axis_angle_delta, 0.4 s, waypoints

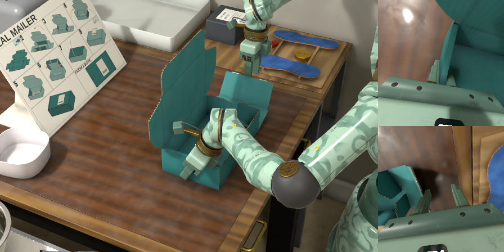R 508 -127 70, 1 7 -100, -14 -99 -7, 50. L 565 283 22, 46 -5 -89, -11 -99 0, 9. Base. Camera 168 1358 1101, 26 -73 -63, -94 -33 -1

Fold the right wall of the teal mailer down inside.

right position: 0.6 4.4 1.0; rotation: 0.98 -0.18 0.04 8.4; gripper: 5.1
left position: 0.1 0.2 -0.6; rotation: -0.13 -0.99 0.05 1.3; gripper: 0.7
base: 0.0 0.0 0.0
